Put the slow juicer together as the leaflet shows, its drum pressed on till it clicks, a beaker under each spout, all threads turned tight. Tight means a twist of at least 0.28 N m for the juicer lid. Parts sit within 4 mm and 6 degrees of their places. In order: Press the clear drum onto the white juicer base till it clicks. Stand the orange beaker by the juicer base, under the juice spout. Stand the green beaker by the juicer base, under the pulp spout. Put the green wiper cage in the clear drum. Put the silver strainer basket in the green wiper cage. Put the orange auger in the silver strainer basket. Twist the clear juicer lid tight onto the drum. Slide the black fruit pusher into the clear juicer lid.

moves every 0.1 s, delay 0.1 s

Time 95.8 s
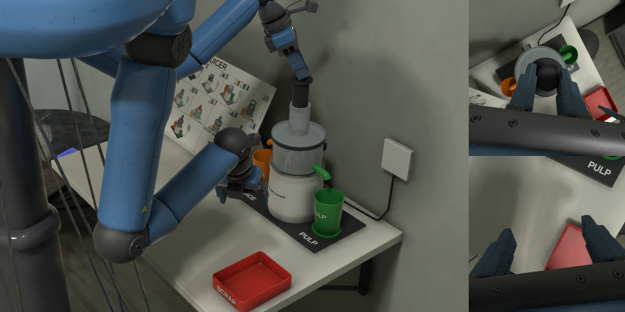C531 R507733580512591541596500471088e449693496 L543677633545589499497500400029e451667611

L500527499
L500524499
L499519500
L499515500
L499511500
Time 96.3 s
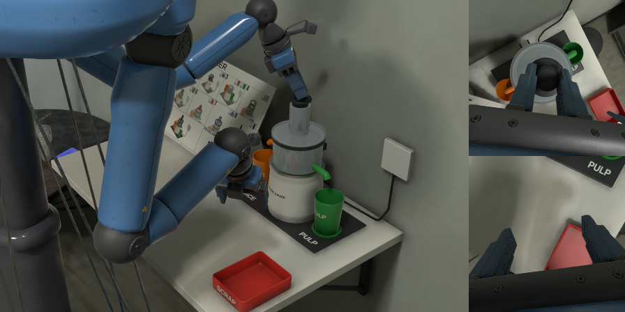C531 R507733580512591541596500471088e449693496 L543690633545589499497500400029e447671610

L500506499
hold
hold
hold
L500503500500500500521
hold
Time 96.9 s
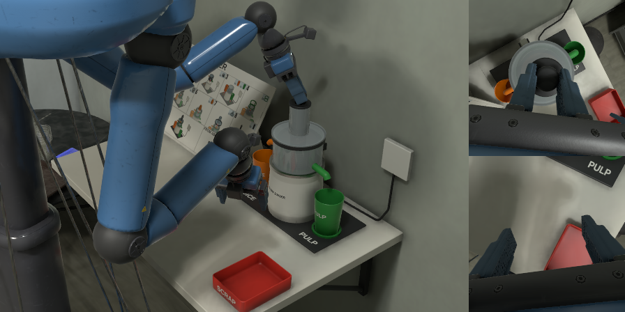C531 R506733580512591541596500471088e449693496 L543691633546589499497500400029e447671610

hold
hold
hold
hold
hold
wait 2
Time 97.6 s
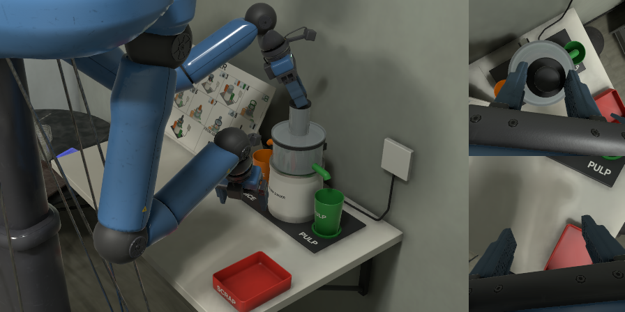C531 R507733580512591541596500471088e449693496 L543692633546589499497500400050e447672610

L500488500
L498476499
L488472499
L476476498500501500540
L463487498500501499540
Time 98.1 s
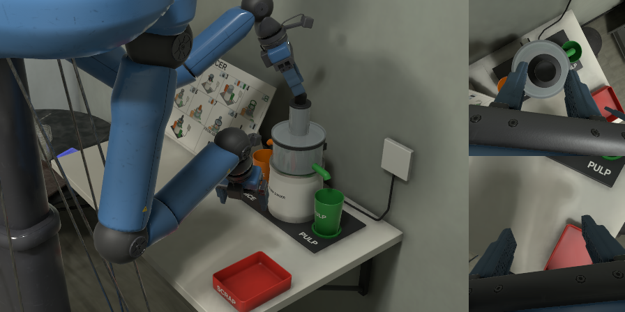C531 R507733580512591541596500471088e449693496 L539683632546589499497500400050e448670610

L454500497499500498540
L451509497499500498538
L451513497500500498500
L452516496
L453517496500501499500
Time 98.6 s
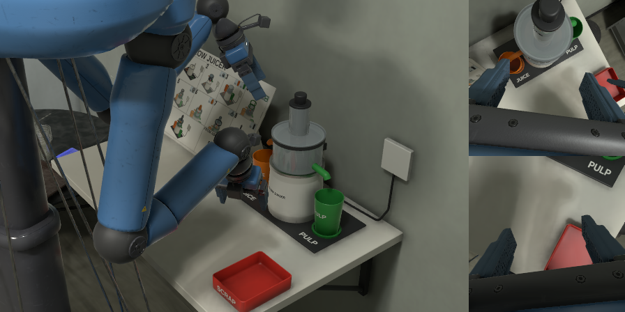C531 R506733580512591541596500471088e449693496 L515684631549587499497500400094e432683608

L454517496500501499500
L455516497500500499500
L463513498
L473510498
L486505499500500500500
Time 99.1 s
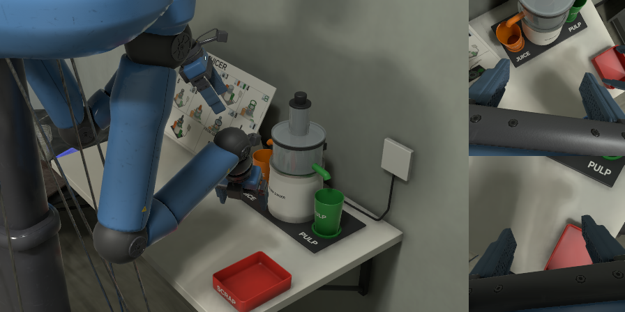C531 R506733580512591541596500471088e449693496 L491693629551586498496500400094e408695601

hold
hold
hold
hold
hold
hold
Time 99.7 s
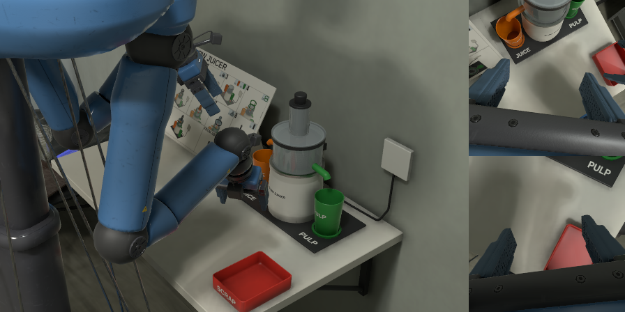C531 R507733580512591541596500471088e449693496 L490693629551586498496500400094e407695600

hold
hold
hold
L500500500
hold
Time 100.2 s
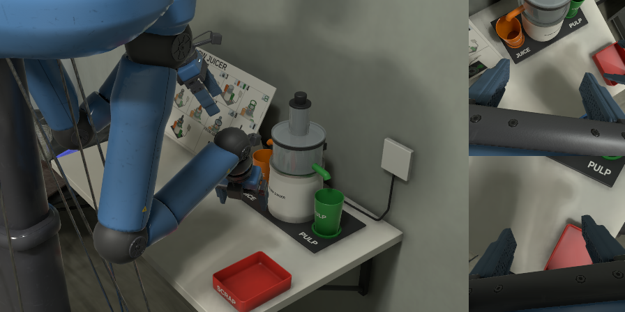C531 R507733580512591541596500471088e449693496 L490693629551586498496500400094e407695601

hold
hold
hold
hold
hold
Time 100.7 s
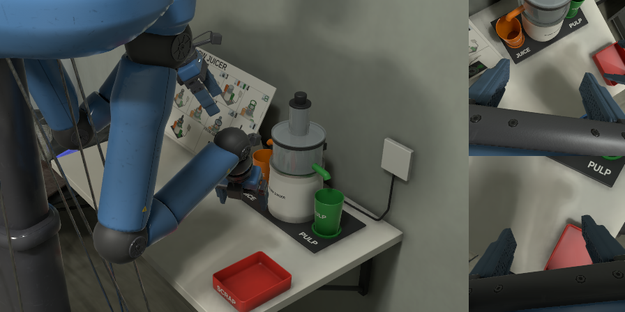C531 R507733580512591541596500471088e449693496 L490693629551586498496500400094e407695600

done
